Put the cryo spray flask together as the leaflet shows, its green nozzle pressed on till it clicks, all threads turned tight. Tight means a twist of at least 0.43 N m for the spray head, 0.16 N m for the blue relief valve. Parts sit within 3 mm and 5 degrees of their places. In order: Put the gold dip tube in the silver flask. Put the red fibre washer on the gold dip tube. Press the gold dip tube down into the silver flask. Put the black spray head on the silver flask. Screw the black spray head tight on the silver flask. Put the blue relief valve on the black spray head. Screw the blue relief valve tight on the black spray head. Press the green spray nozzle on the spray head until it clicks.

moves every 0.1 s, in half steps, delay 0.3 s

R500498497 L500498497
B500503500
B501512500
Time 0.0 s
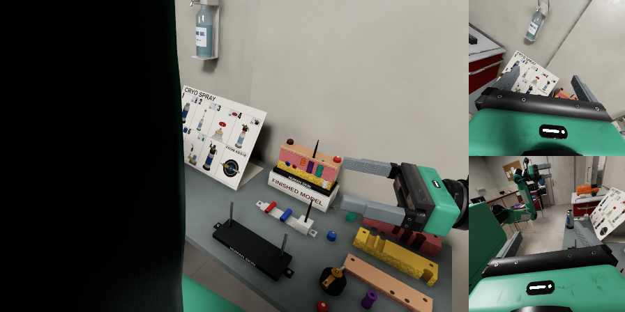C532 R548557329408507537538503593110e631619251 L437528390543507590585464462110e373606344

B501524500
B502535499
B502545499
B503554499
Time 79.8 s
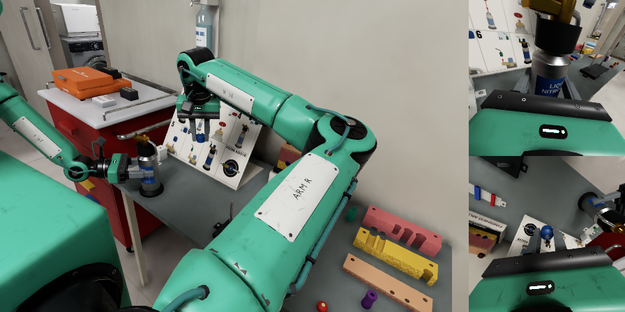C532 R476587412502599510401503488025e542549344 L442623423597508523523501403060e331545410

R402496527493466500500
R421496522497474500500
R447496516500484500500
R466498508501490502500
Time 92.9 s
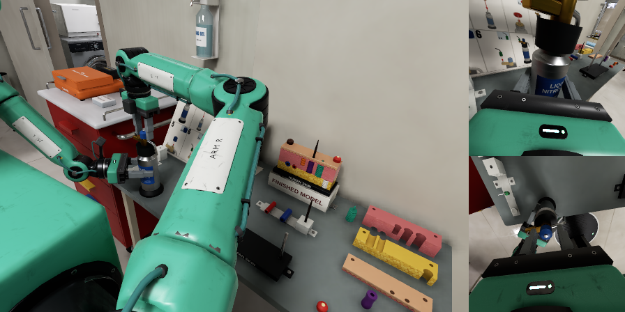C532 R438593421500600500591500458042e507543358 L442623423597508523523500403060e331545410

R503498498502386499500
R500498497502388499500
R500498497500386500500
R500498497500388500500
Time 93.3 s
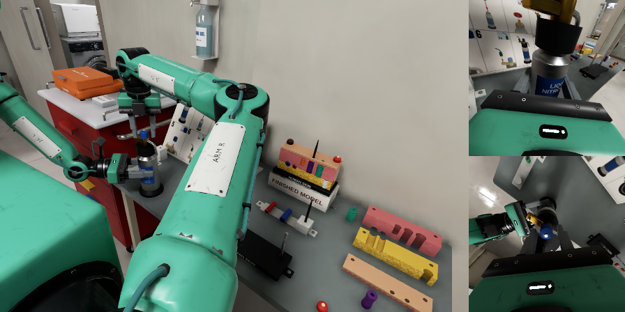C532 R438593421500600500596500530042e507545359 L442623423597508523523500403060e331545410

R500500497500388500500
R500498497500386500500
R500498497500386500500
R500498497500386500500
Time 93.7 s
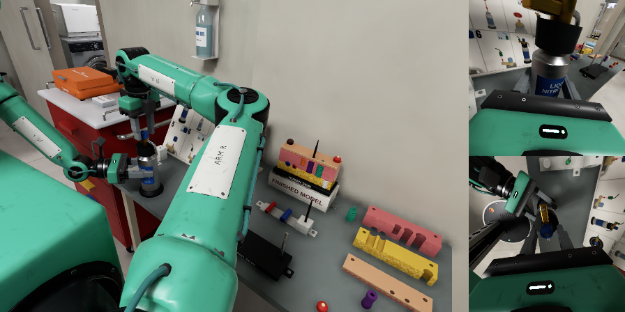C532 R438593421500600500542500591042e508547359 L442623423597508523523500403060e331545410

R500498497500386500500
R500498497500388500500
R500498497500394500500
R502498496500432500500
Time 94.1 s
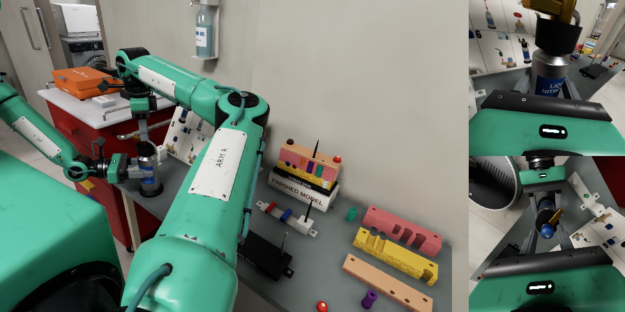C532 R438593421500600500461500592042e508549359 L442623423597508523523500403060e331545410

hold
R502498499500496500500
R502498499500500500460
R500498497500500500460
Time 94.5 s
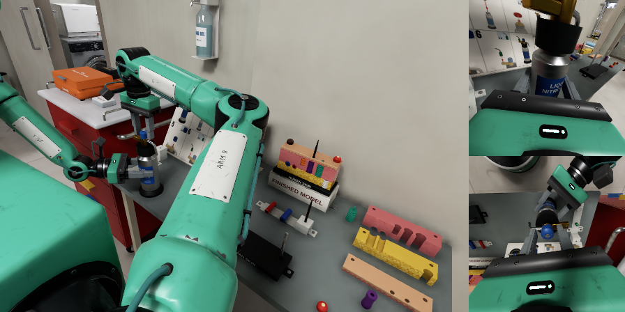C532 R438593421500600500410500544042e508550360 L442623423597508523523500403060e331545410

R500498497502500499464
hold
R502500496500508500500
R502500496500548500500
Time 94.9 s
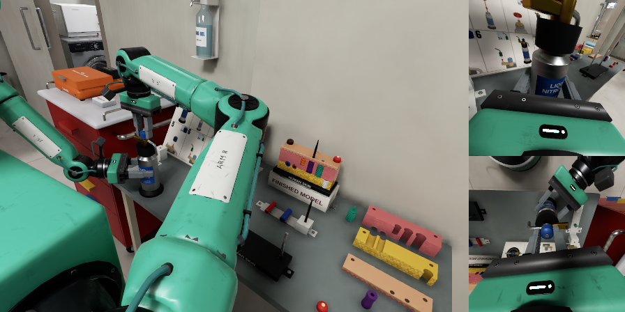C532 R438593421500600500410500543025e507550360 L442623423597508523523501403060e331545410

R502500496500590500500
R502500496500610500500
R502500496500614500500
R502500496500614500500
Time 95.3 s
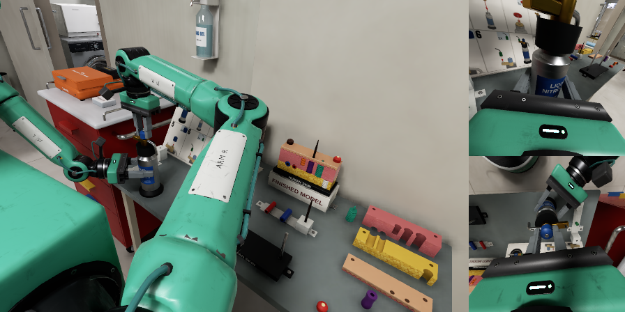C532 R438593421500600500422500563025e507549359 L442623423597508523523501403060e331545410

R502500496500614500500
R502500496500614500500
R503500498500616500500
R503500498500616500500
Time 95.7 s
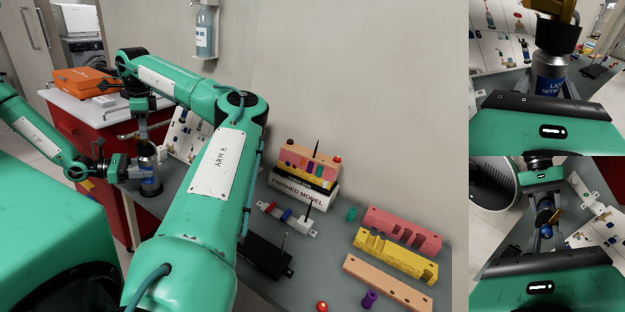C532 R438593421500600500483500599025e507548359 L442623423597508523523501403060e331545410

R502500496500616500500
R502500496500614500500
R503500498500614500500
R503500498500614500500
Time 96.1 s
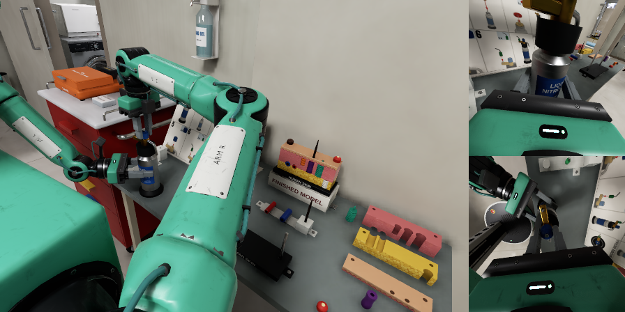C532 R438593421500600500562500578025e507546359 L442623423597508523523500403060e331545410

R503500498500616500500
R502500496500614500500
R502500496500614500500
R503500498500614500500
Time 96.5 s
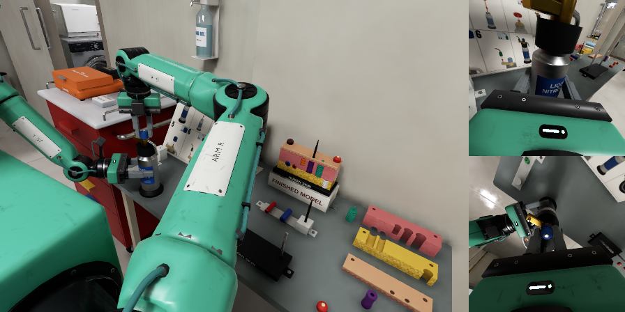C532 R438593421500600500600500496025e507543358 L442623423597508523523501403060e331545410

R503500498500614500500
R503500498500616500500
R503500498499614498500
R503500498499614498500
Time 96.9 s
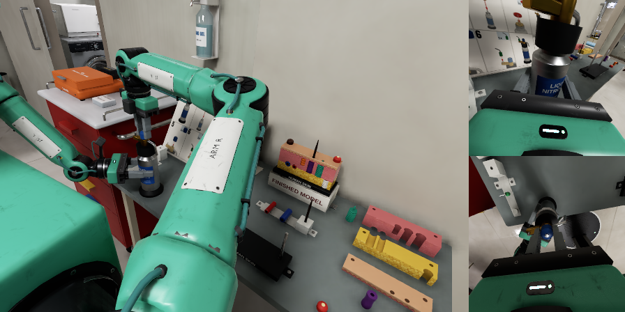C532 R438593421499600500572501430025e507541358 L442623423597508523523501403060e331545410

R502500496500606500500e494494499
R504500495500568500500
R505500496500526500500
hold
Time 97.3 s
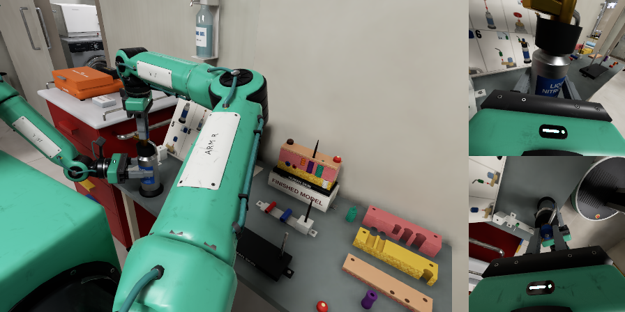C532 R438593421500600500486500401025e506537357 L442623423597508523523500403060e331545410

hold
R502500496499500498517
hold
hold
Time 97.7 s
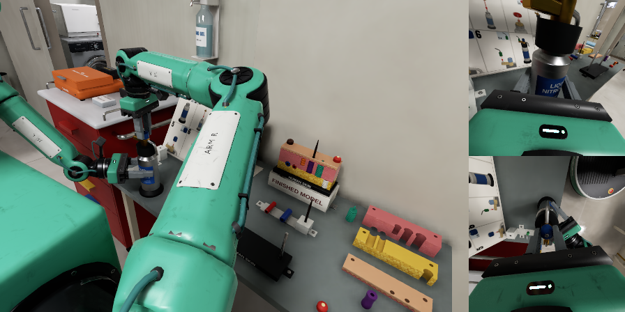C532 R438593421499600500466500406025e506537357 L442623423597508523523501403060e331545410

hold
R500498497500492500500
R500498497500454500500
R502498499500414500500
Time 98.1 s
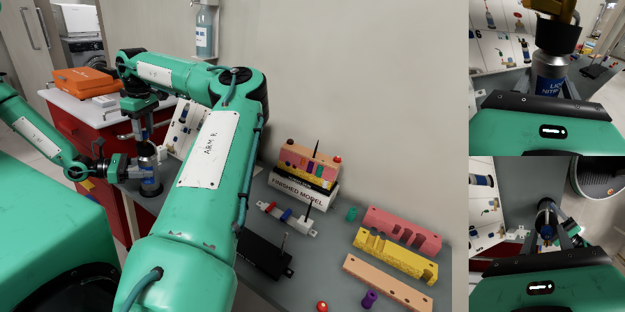C532 R438593421500600500466500406042e506537357 L441623423597508523523500403060e331545410

R502498499501394502500
R500498497501392502500
R502498496502392499500
R500498497502390499500
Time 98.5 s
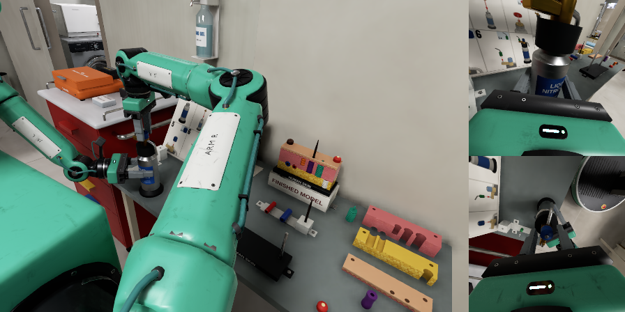C532 R438593421500600500497500400042e506538357 L441623423597508523523500403060e331545410

R500500497500390500500
R500500497500392500500
R500498497500390500500
R500498497500390500500
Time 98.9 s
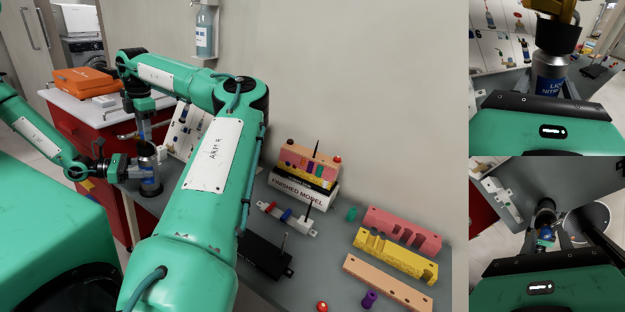C532 R438593421500600500570500429042e507541358 L441623423597508523523500403060e331545410

R500498497500392500500
R500498497500392500500
R500498497500392500500
R500498497501392502500
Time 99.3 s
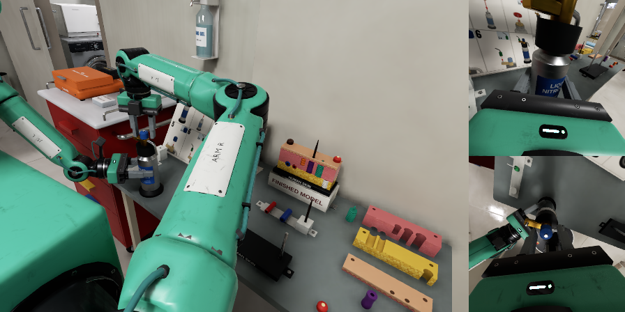C532 R438593421500600500600500502042e507544359 L441623423597508523523500403060e331545410

R500498497501390502500
R503498498500390500500
R500498497502390499500
R500498497502392499500
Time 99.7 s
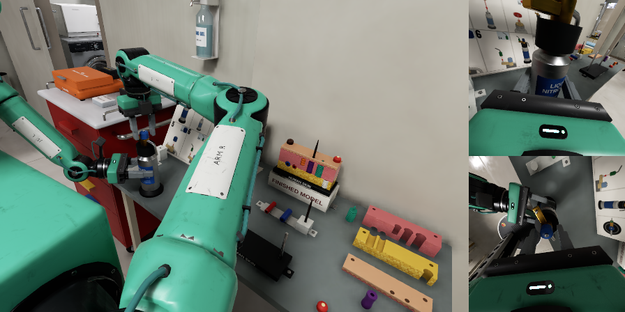C532 R438593421500600500569500573042e507547359 L441623423597508523523500403060e331545410

R500498497500392500500
R502498499500390500500
R502500499500390500500
R502500496500392500500
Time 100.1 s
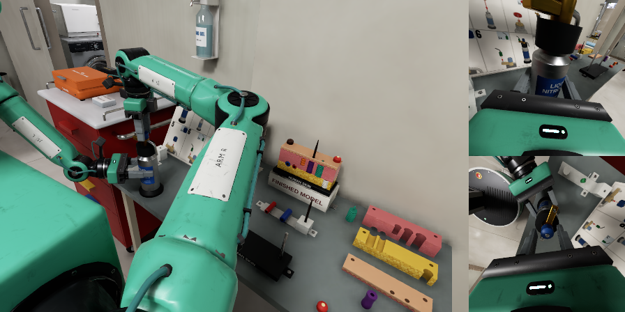C532 R438593421500600501495499600042e508548359 L441623423597508523523500403060e331545410

R500498497500392500500
R500498497500390500500
R500498497500390500500
R500498497502392499500
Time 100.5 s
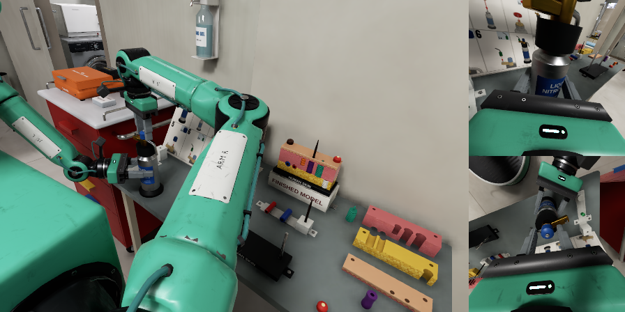C532 R438593421500600500424500565042e508550359 L441623423597508523523500403060e331545410

R500498497502392499500
R500498497500398500500
R500498497500436500500
R500498497500476500500
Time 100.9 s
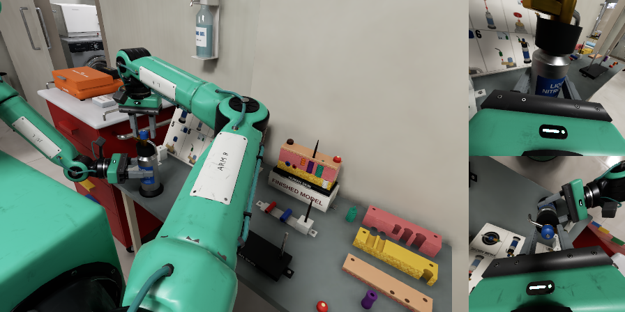C532 R438593421500600500400500491042e508551360 L441623423597508523523500403060e331545410

hold
R502498499500500500460
R500498497500500500460
R502498496500500500460
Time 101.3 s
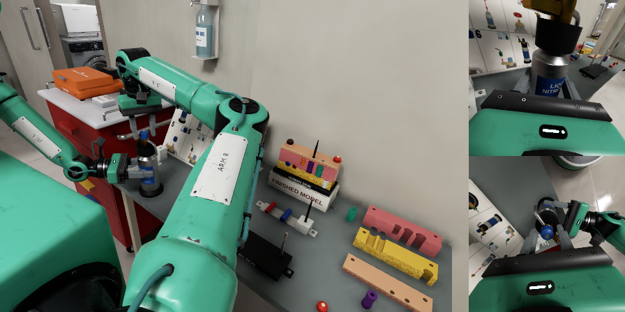C532 R438593421500600500417500445042e507552360 L441623423597508523523500403060e331545410

hold
hold
R500498497500502500473
R502498499
hold
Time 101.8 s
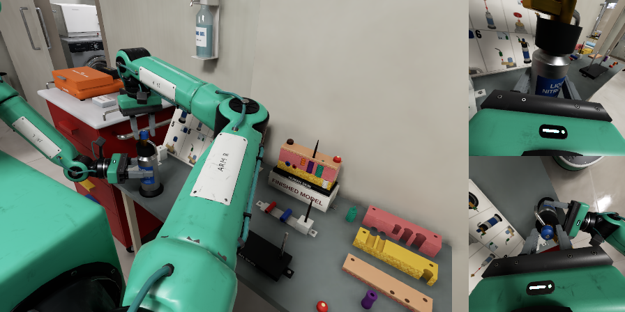C532 R438593421500600500417500445027e508552360 L441623423597508523523500403060e331545410

hold
hold
hold
R502498499502542499500
R502498499502586499500
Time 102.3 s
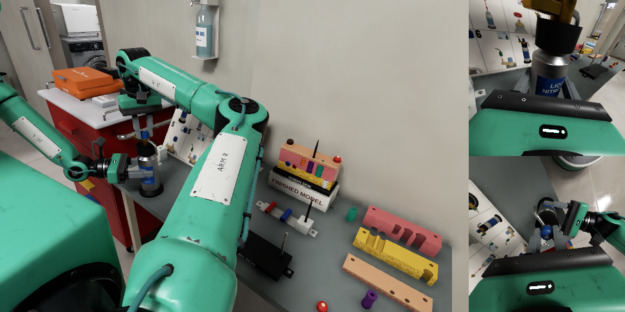C532 R438593421500600500416500445025e507552360 L442623423597508523523500403060e331545410

R502498499500604500500
R502498499500604500500
R502500499502604499500
R503500498502606499500
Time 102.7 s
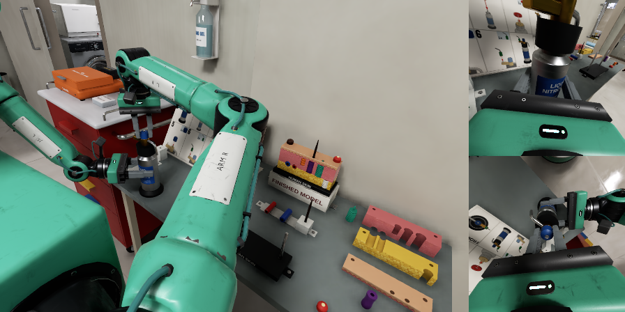C532 R438593421500600500402500482025e507551360 L442623423597508523523500403060e331545410

R503500498500606500500
R504500499500606500500
R504500499502606499500
R503500498502608499500
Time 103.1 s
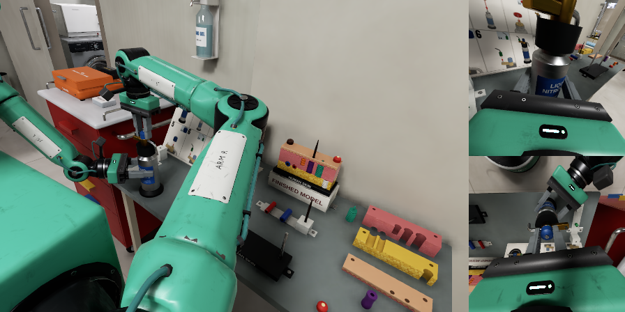C532 R438593421500600500417500555025e507550360 L442623423597508523523500403060e331545410

R503500498500606500500
R505500496500606500500
R505500496500606500500
R505500496499606498500
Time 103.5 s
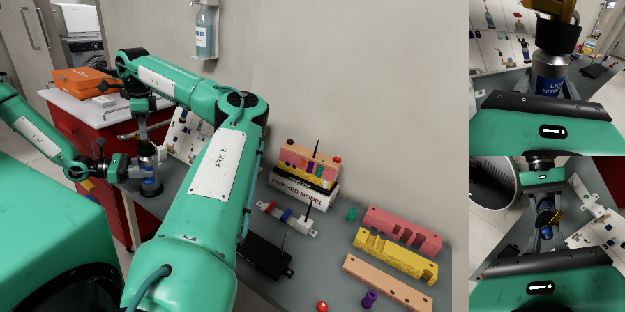C532 R438593421500600500479500598025e507548359 L442623423597508523523501403060e331545410

R503500498499606498500
R502500496499606498500
R504500495500606500500e498500501
R504500495500606500500
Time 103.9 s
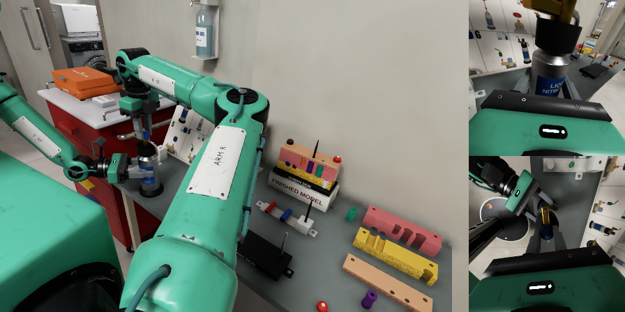C532 R438593421499600500553500585025e508547359 L442623423597508523523501403060e331545410

R504500495499606498500
R502500496499606498500
R501500494500606500500
R502500493500606500500
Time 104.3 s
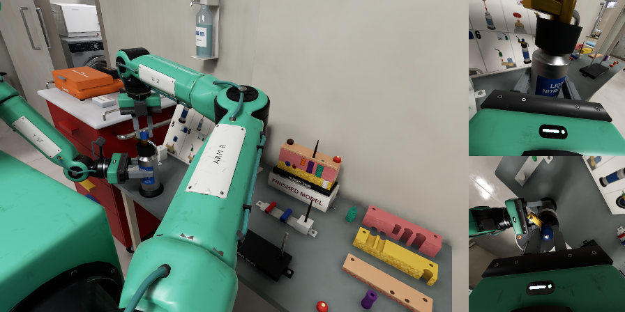C532 R438593422499600501597500523025e508546359 L442623423597508523523501403060e331545410

R502500493500606500500
R502500496500604500500
R502500496500592500500
R502500496500578500500
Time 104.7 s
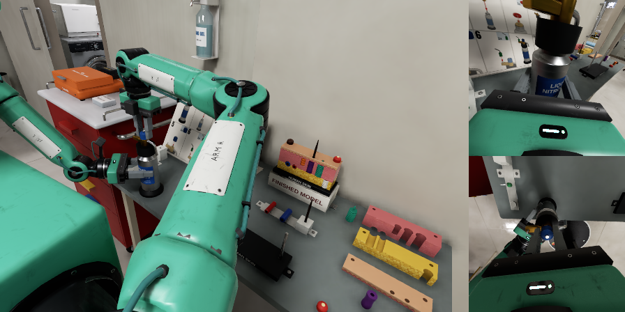C532 R438593421500600501586501449025e507543358 L442623423597508523523501403060e331545410

R501500494500558500500
R499500496500542500500
R502500496500524500500
hold
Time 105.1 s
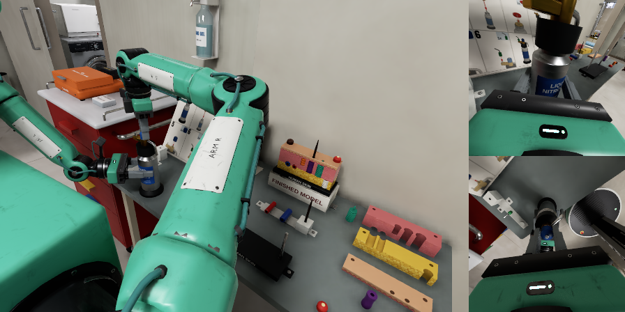C532 R438593421500600500540500408025e507541358 L442623423597508522522501402060e331545410

hold
R502500496
R502500496500502500517 L499500498500498500540
hold
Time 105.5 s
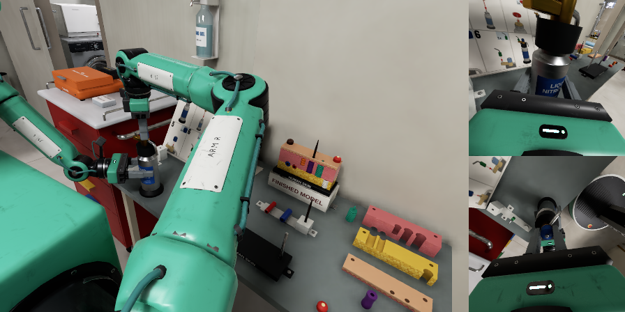C532 R438593421500600501527501404025e507540358 L442623423597508522522501402060e331545410

hold
hold
R500492497 L498494497
R500474497501498502500 L474494492
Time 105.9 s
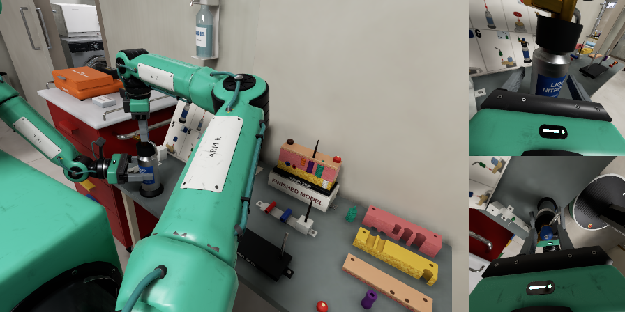C532 R438594421500600501527501404042e507540357 L441623423597508522522500403099e331545410

R502456496502494503505 L449492486
R511456484509482508500 L435492481
R524466472519466515507 L437490483502500503496
R543480460531448521500 L454480490511494514500e448474454
